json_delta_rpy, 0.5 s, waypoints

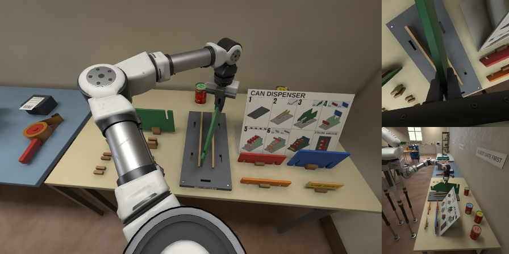R 734 -166 218, -1 0 -100, -43 -90 0, 9. Base. Head -5 48. Camera 249 -7 650, 67 -6 -74, -9 -100 0

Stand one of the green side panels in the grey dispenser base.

{"arm": {"position": {"x": 1.4, "y": -33.8, "z": -51.4}, "rotation": {"roll": 0.1, "pitch": 0.0, "yaw": 15.3}, "grip": 0.00}, "base": {"forward": -0.2, "left": 0.2, "turn_left": 0.0}, "head": {"pan": -0.1, "tilt": 0.0}}
